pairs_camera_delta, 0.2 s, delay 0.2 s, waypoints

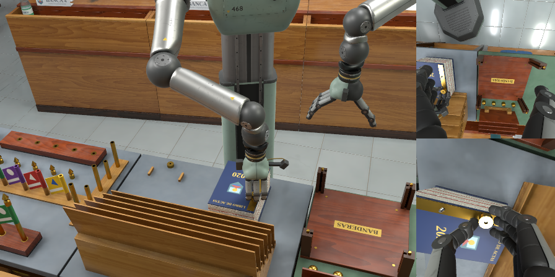R 146 166 1464, 6 79 61, -1 62 -79, 25, tips 0 -21 145, 23 14 145, 0 21 148, -23 13 145. L 398 -58 1421, 2 77 64, 94 20 -28, 126, tips 0 93 134, 23 -90 136, 0 -91 136, -23 -91 136. Base. Camera 1165, -6 -78 -62

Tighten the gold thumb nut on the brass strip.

R: position x=+1 y=+0 z=+0 rotation rx=-0.4 ry=-2.9 rz=-2.9 grip=+10 thumb thumb_x=+0 thumb_y=-5 thumb_z=+0 index index_x=+0 index_y=+10 index_z=+1 middle middle_x=+0 middle_y=+3 middle_z=-1 ring ring_x=+0 ring_y=+10 ring_z=+1 | L: position x=-1 y=+0 z=+0 rotation rx=+0.6 ry=-0.1 rz=-0.7 thumb thumb_x=+0 thumb_y=+0 thumb_z=+0 index index_x=+0 index_y=+0 index_z=+0 middle middle_x=+0 middle_y=+1 middle_z=+1 ring ring_x=+0 ring_y=+0 ring_z=+0 | base forward=+0 left=+0 turn_left=+0.0
